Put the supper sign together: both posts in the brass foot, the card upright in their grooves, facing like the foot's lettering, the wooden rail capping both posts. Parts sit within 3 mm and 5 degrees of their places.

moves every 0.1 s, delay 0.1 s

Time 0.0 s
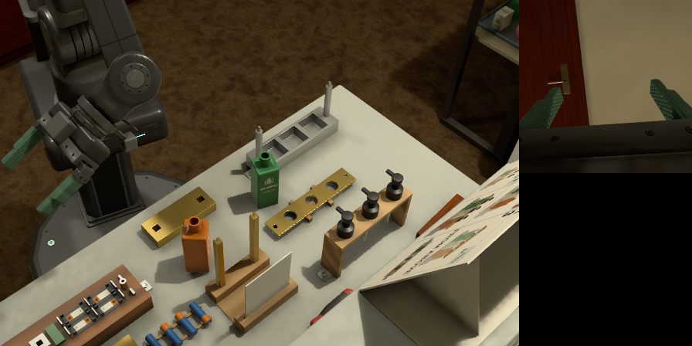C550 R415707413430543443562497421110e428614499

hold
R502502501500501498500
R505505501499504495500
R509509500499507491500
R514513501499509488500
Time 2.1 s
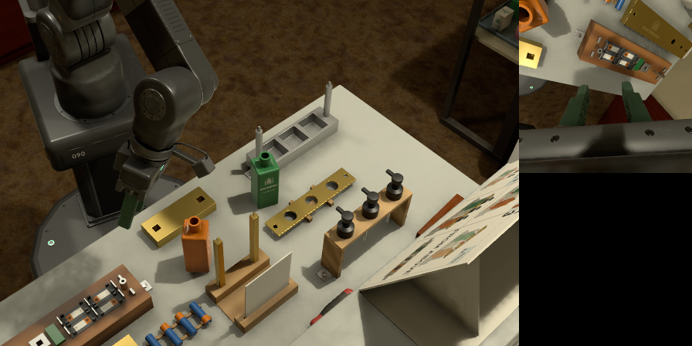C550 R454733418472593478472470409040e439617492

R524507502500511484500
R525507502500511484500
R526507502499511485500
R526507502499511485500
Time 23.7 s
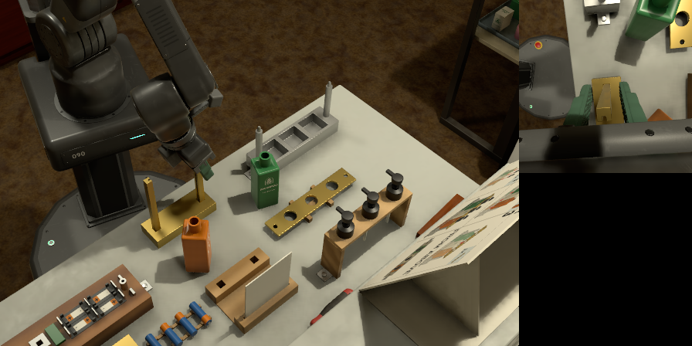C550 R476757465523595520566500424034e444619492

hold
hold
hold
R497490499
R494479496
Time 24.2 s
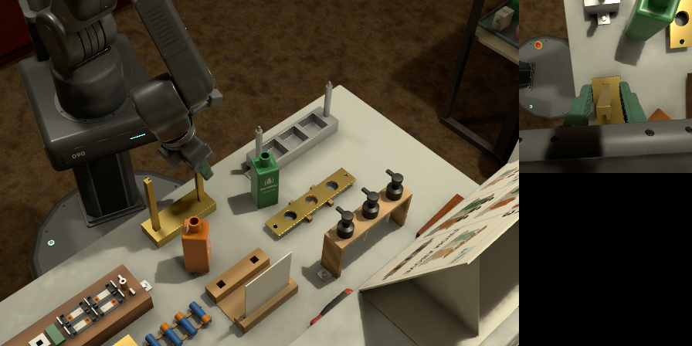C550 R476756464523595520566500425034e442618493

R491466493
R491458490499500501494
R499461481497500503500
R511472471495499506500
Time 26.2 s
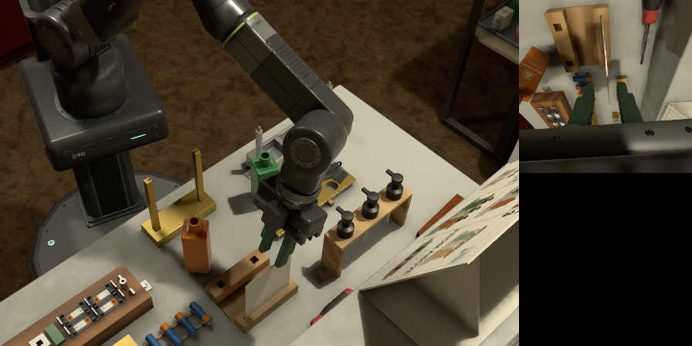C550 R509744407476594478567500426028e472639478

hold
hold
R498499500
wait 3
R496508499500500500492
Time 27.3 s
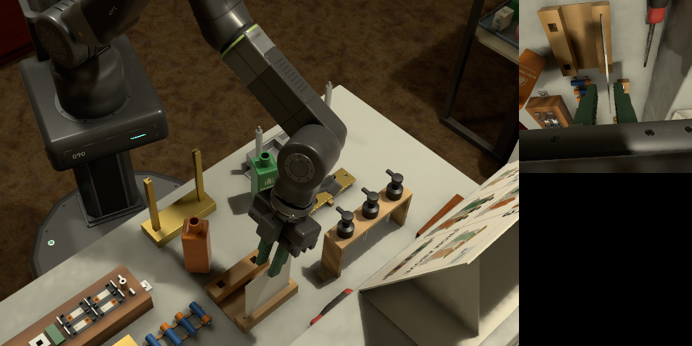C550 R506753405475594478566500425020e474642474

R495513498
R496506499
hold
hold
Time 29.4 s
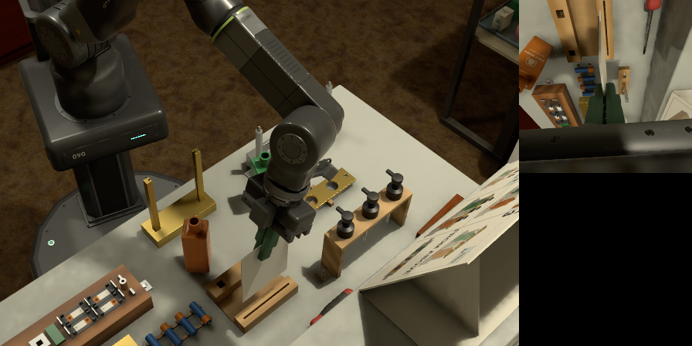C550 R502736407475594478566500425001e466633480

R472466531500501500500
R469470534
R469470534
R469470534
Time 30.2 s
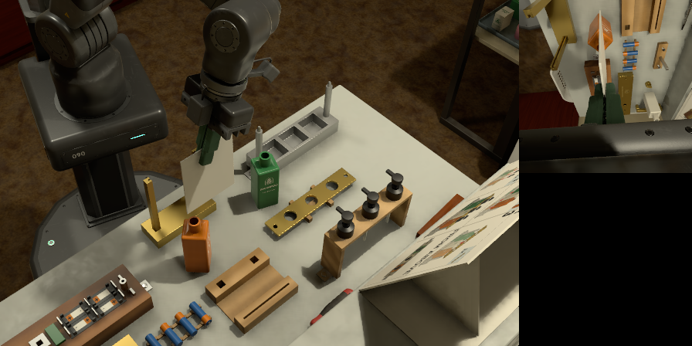C550 R479712434476594478566499425001e440615504

R465490539
R468498536
R473504531
R483511519
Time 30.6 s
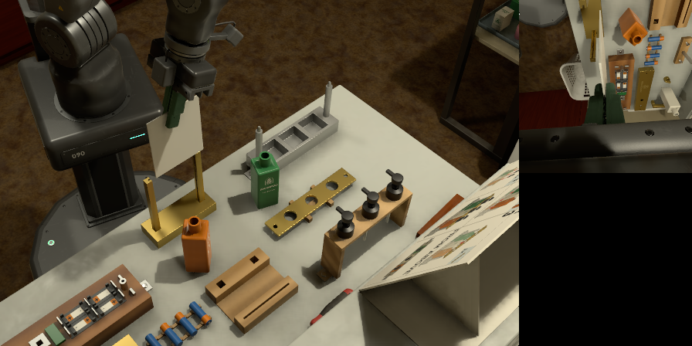C550 R465709449476594478566499425001e423611517

R492514508
R498511502
hold
hold
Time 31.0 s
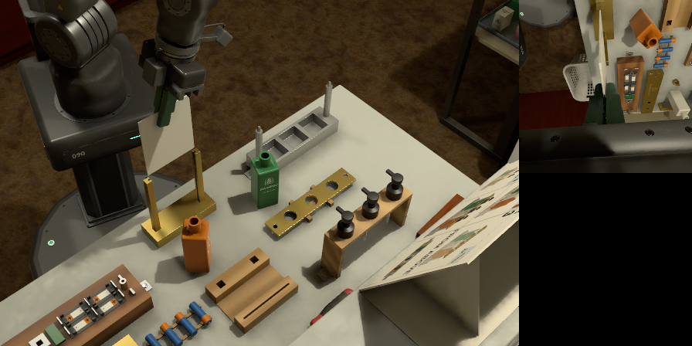C550 R462713453475594478566500425001e419610519

hold
hold
hold
R501500500
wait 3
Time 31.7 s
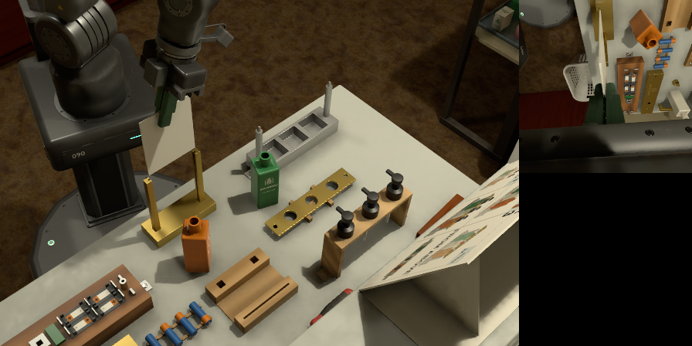C550 R463713453475594478566500425001e420611519

R499504499
R498507499
R499508499
R499506500
R499506500
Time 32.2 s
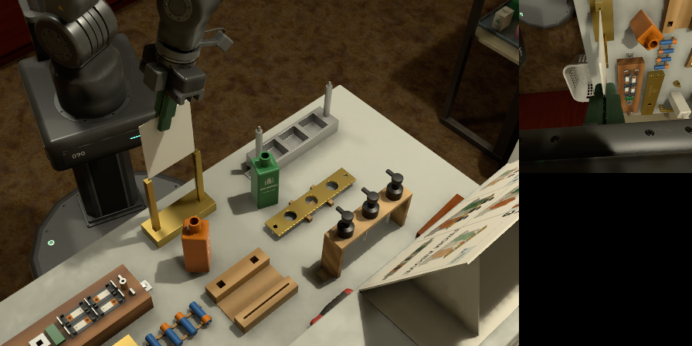C550 R462716452475594478566500425001e421611518

R500506500
hold
hold
hold
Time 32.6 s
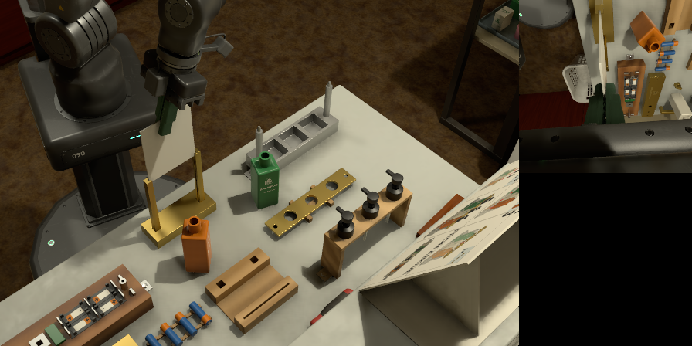C550 R462718452475594478566500425001e422611517

R499509501
R499519500
R500528500
R500533500
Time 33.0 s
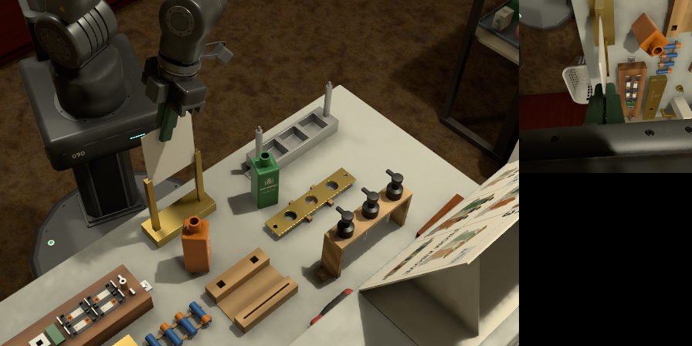C550 R462725452475594478566500425001e427611514

R499535500
R499535500
R500534500
R499533501
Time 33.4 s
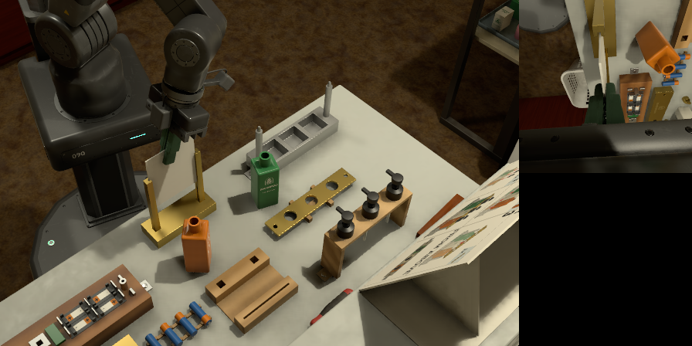C550 R462741452475594478566500425001e438614507

R499528501
R499522501
R500516500
R499512500
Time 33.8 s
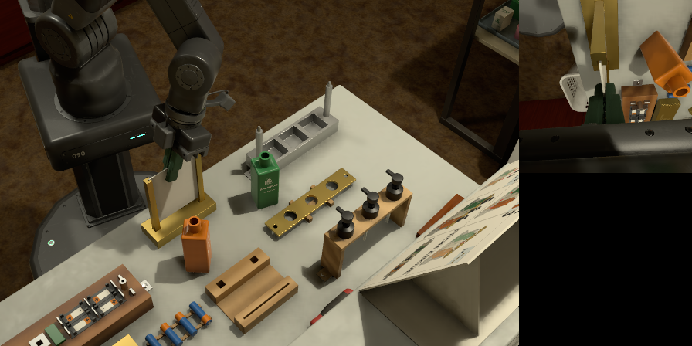C550 R462751453475594478566500425001e447617502

R499506500
hold
hold
R499501500500500500527
hold
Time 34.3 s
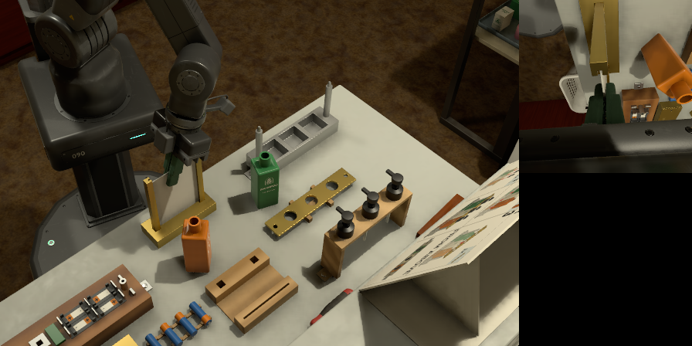C550 R462752453475594478566500425001e448618501

hold
hold
hold
hold
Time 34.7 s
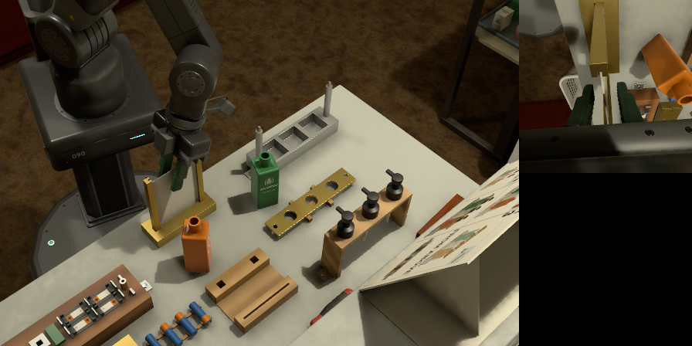C550 R462753452475594478566500425028e448618501

hold
hold
R503489503
R506476506
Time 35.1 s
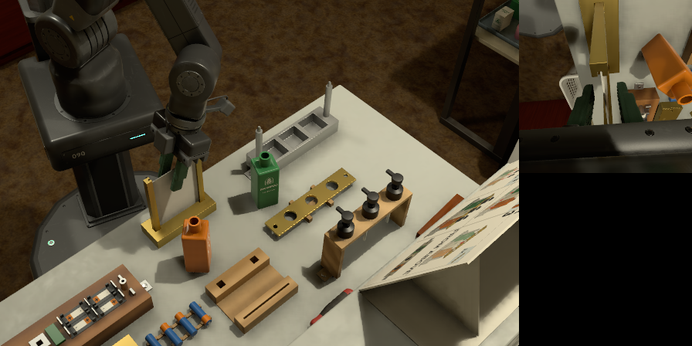C550 R463751453475594478566500424028e447617502

R509462509
R512454511500500500503
R519452512
R527458512500500499500
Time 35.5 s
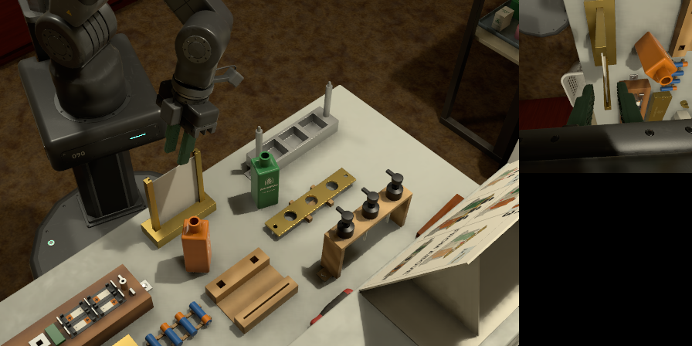C550 R468733457475594478566499425031e434613512

R539475511499500498500
R550491509499500498500
R556500508499499498500
R557501508498499497500
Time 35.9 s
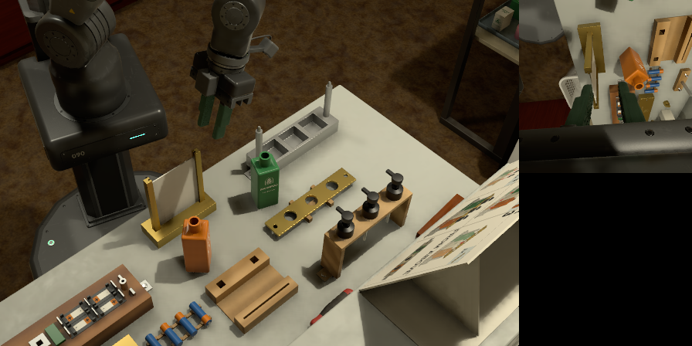C550 R488726461478595476566496425031e440614513

R556500509498499496500
R555500509498499496500
R555501508498499496500
R556502508498499496500
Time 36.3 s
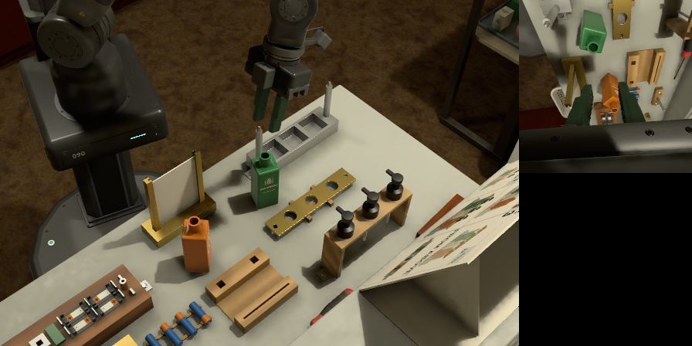C550 R512727465483595473567491426031e454618513

R556505507499499496500
R555508505499498496500
R554512503498498496500
R553515502498499496500
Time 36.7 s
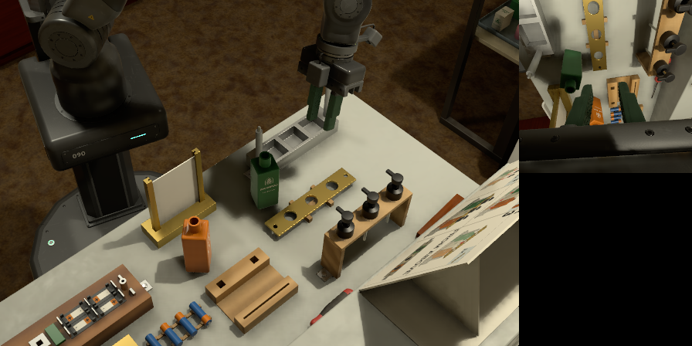C550 R534729467487595471568487428031e466624513

R552519500498499496500
R551522497498499495500
R549526496498498495500
R546530494498498496500
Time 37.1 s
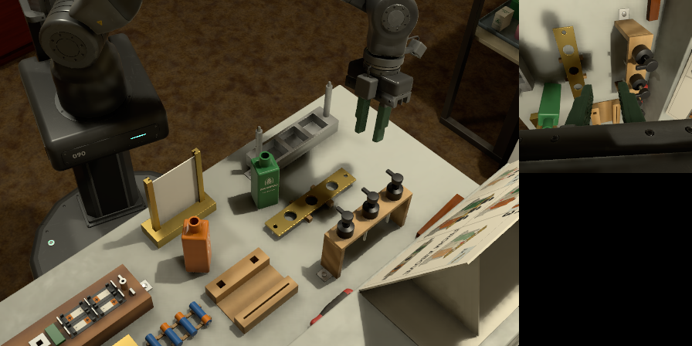C550 R559739467494594467568480429031e487639512

R544533492497499496500
R542536491498499496500
R539538490498498495500
R537540488498498495500
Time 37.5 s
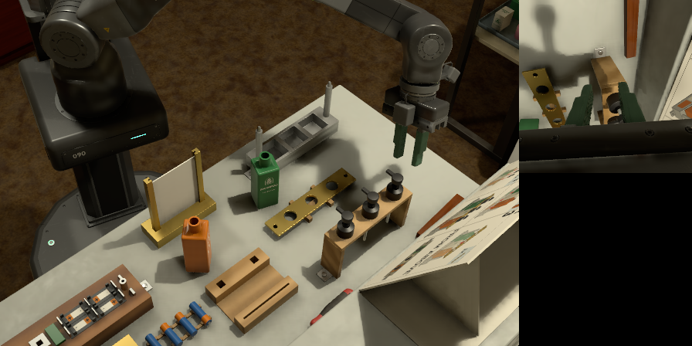C550 R575753464498594465568476431031e498651511

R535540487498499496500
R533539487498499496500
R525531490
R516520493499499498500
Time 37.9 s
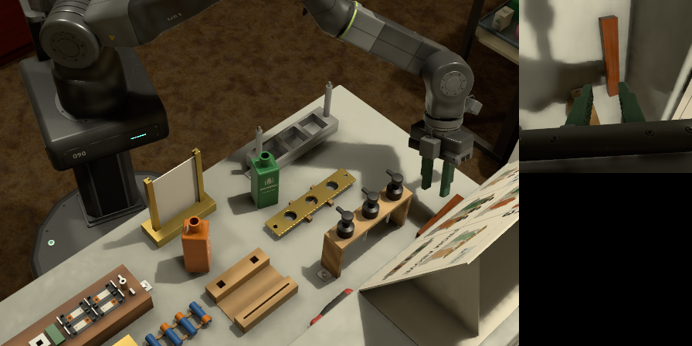C550 R591771459503593463568470433031e512674508

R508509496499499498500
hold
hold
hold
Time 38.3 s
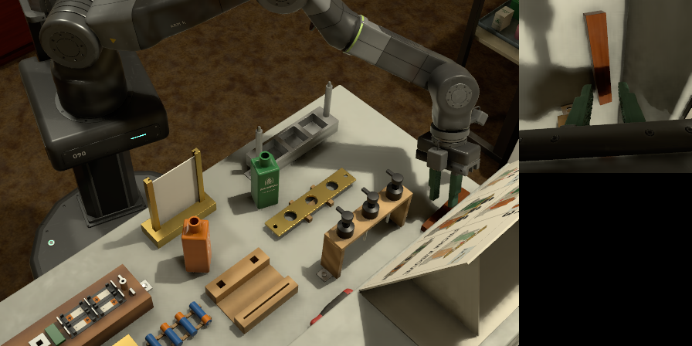C550 R594773458505592462568469433031e513677507

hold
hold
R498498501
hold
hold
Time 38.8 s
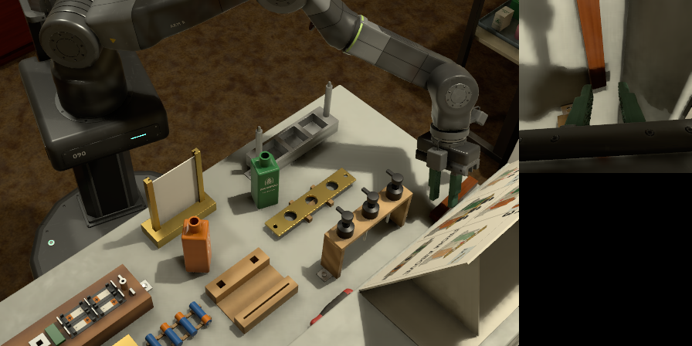C550 R594773458505592462568469433031e513677507

hold
R502499505503500499500
R506499511506499497500
R511499517510498495500
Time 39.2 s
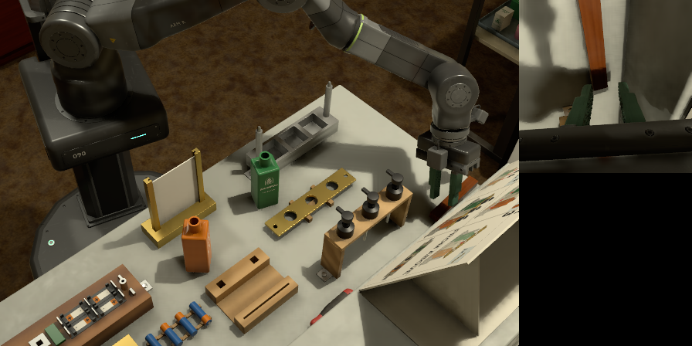C550 R595773460507594466568470432031e513677507

R514499521513497494500
R514504518513497495500
R512510513510498496500
R507515506
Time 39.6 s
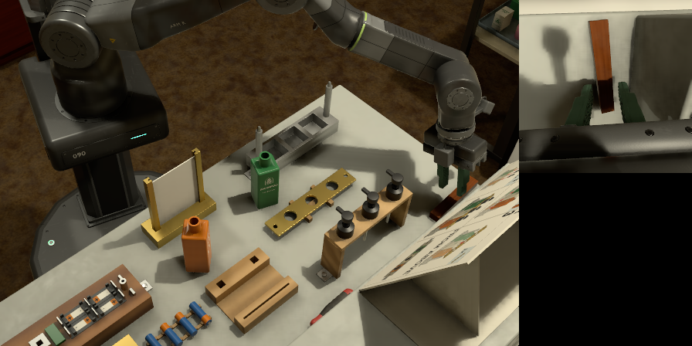C550 R601776467515597482568477431031e514679506

R503514501
R501512498
R500511498
R500506499
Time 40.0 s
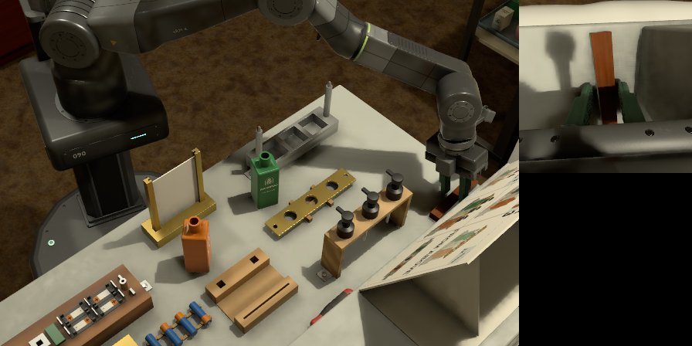C550 R602782467515597484568478430031e515684506

R499501500500500499500
hold
R499499500500500500469
R499499500
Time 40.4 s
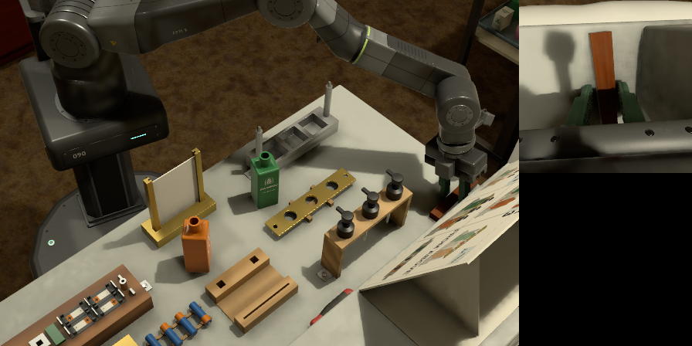C550 R603782467516597484568477430031e515684505

hold
hold
hold
hold
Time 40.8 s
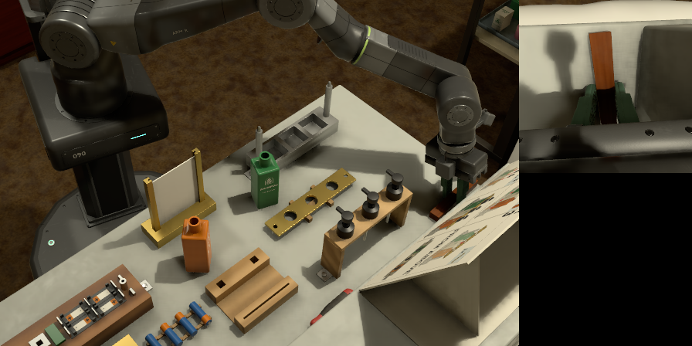C550 R603782467515597484568478430022e516684505

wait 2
R495493502
R490486504
R488481505
R487479505
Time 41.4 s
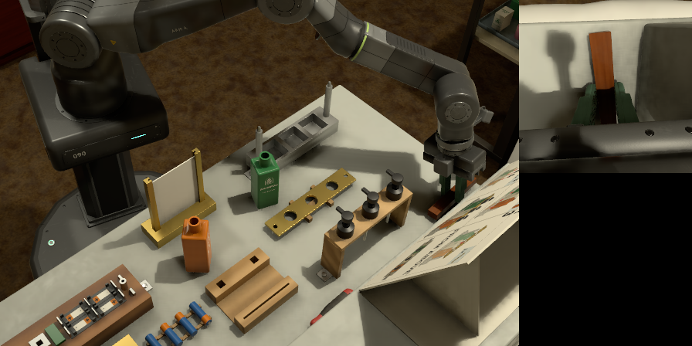C550 R601780467515597484568477430021e514680506

R484474506
R480468508
R477464509
R476462509
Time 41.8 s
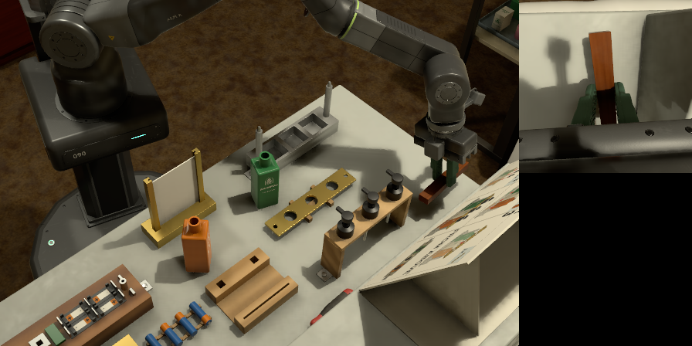C550 R593767470516597484568477430021e506664508

R476461509
R475461510
R473459511501500501500
R469457510
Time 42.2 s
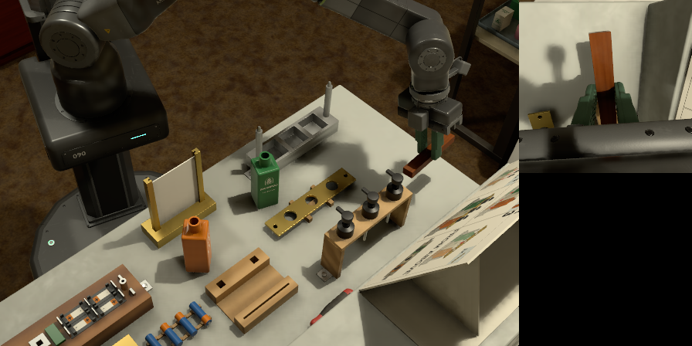C550 R585753474516597484568477430021e499652510

R462462505502501502500
R455471499
R449482492502501502500
R446490487
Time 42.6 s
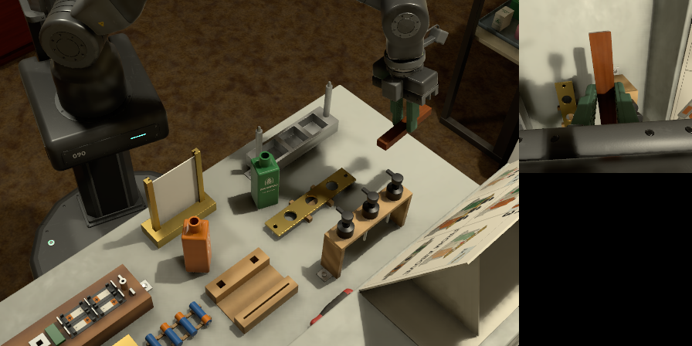C550 R567737475514598486568480429021e480633511

R446495485501501502500
R446496485502501502500
R446496485
R445495485501501501500
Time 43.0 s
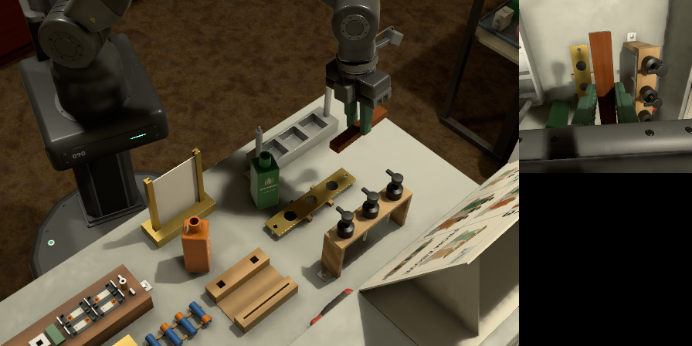C550 R547735470512599488568483428021e470626510

R445495485501501502500
R446496485501501502500
R446496486501501502500
R445496487501501502500
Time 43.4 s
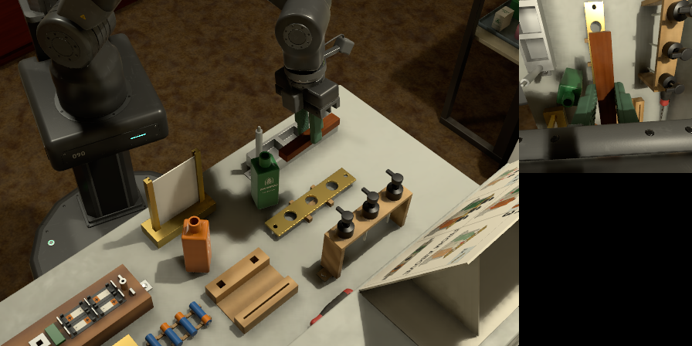C550 R521734463510599490567486427021e452618508

R445496488501501502500
R445497489502501502500
R444498491
R444499493501501502500
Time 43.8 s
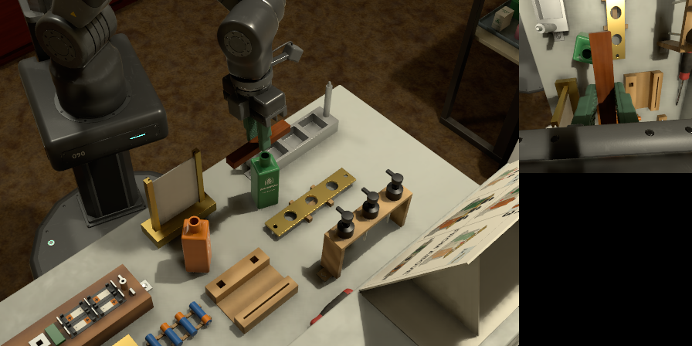C550 R498732458508599492566489426021e438614509

R444499495501501502500
R445500495501501502500
R449502495501501501500
R457505496501501501500
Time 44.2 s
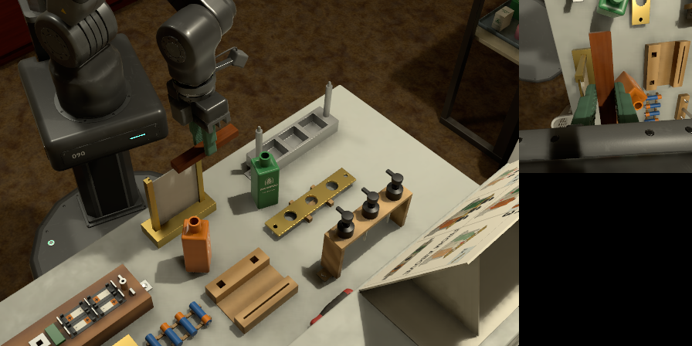C550 R474732455506600493565491425021e426611512

R472510497
R487514499
R497511500500500501500
hold
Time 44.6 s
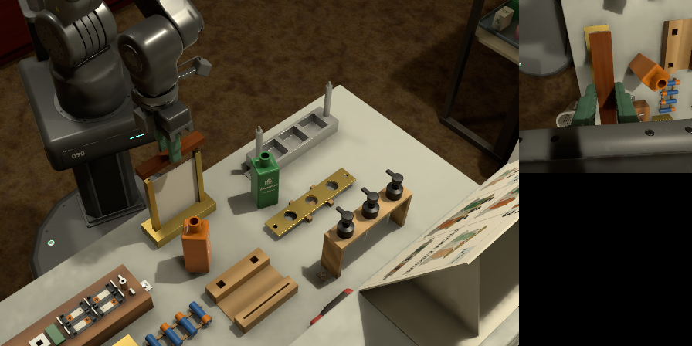C550 R464737454505600494565492424021e426612511

hold
hold
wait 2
R500500499
hold
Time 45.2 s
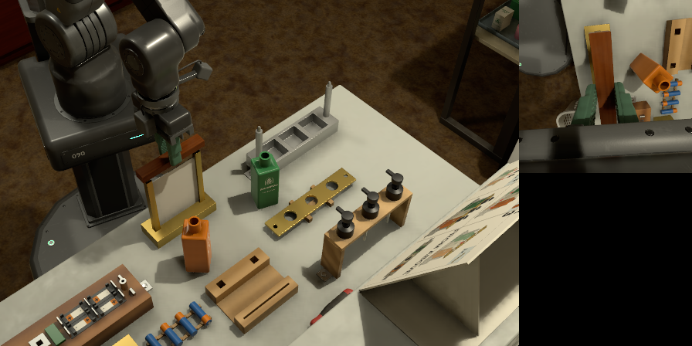C550 R464737454505600494565492424021e427612511

R500500500
hold
hold
R500504500
R500507500501500501500
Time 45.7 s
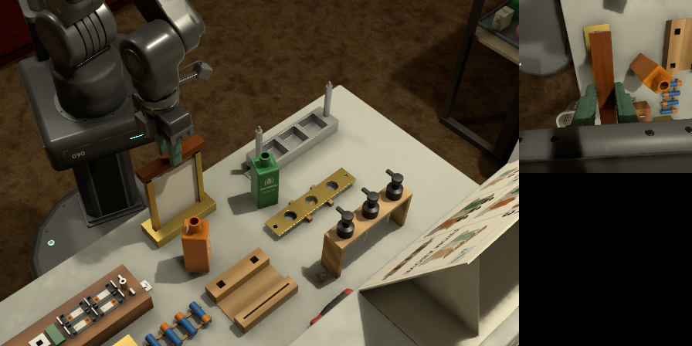C550 R464738454505600494565492424021e427612510

R500508500
R499507500
R499506500
R500506500
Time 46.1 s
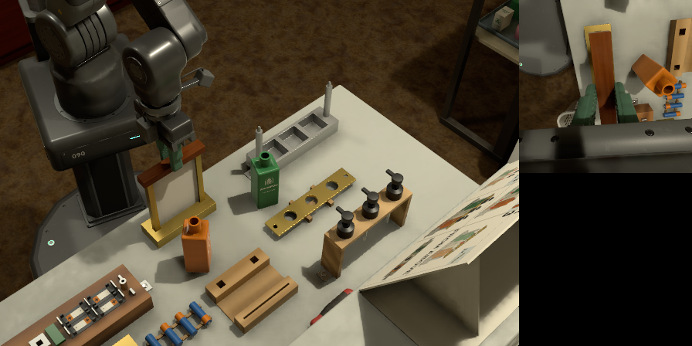C550 R464741454504600495565494424021e430612508

R500505500
R499504501
hold
hold
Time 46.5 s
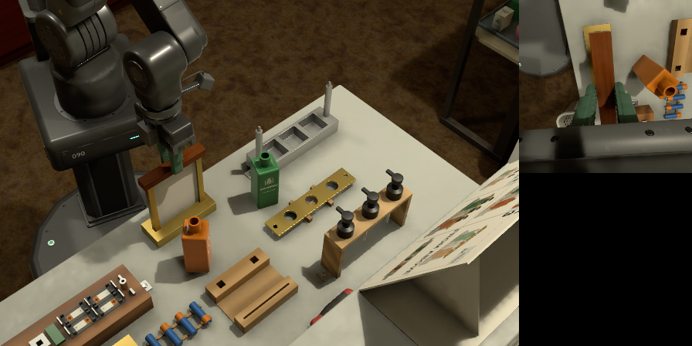C550 R464743454504600495565493424021e431613507

hold
R500502500500500500524
hold
hold
R499501500
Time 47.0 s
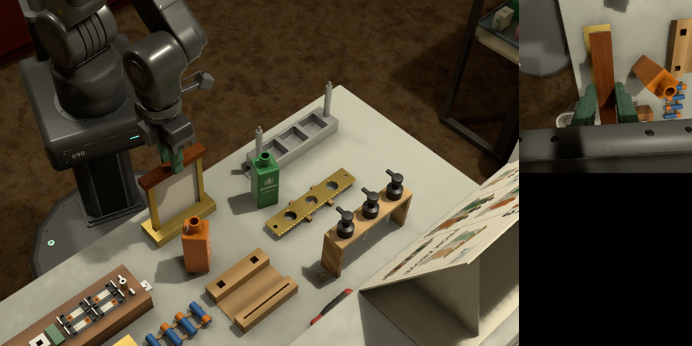C550 R464743454504600495565493424042e431613507

hold
hold
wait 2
R499491501500500500520
R498481502
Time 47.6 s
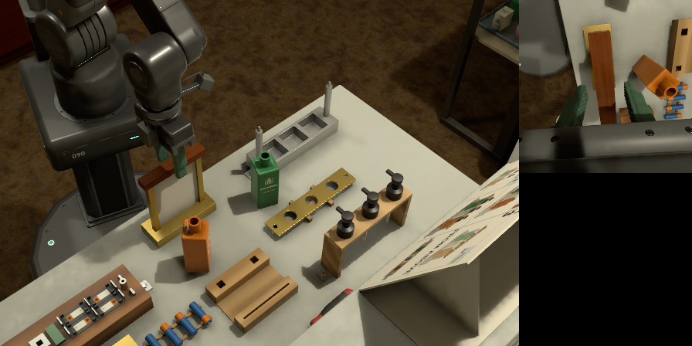C550 R464743454504600495565494424045e430613507

R496470505
R494462508
R491459512
R488462515
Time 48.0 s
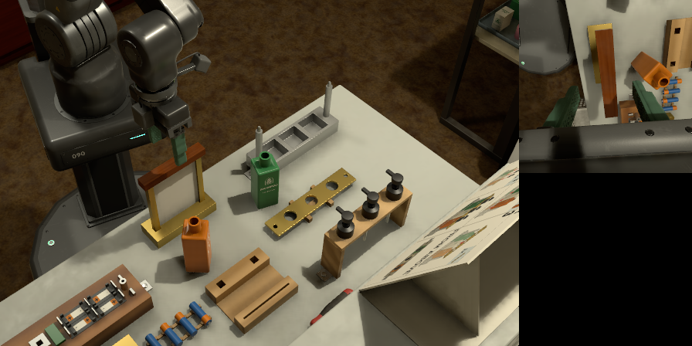C550 R463732456504600495565493424065e422611515

R490472513
R494482509
R497491504
hold
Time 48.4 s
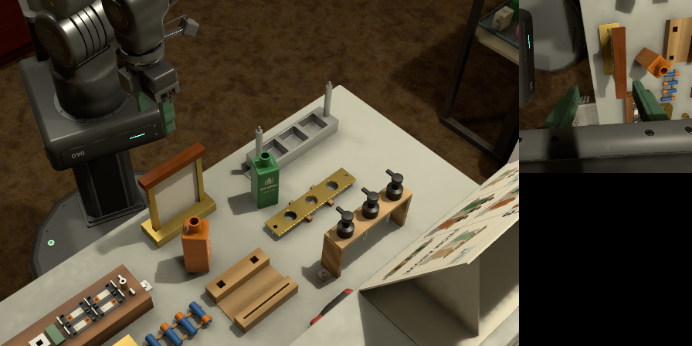C550 R459718461504600495565493424065e409611527

hold
hold
hold
hold
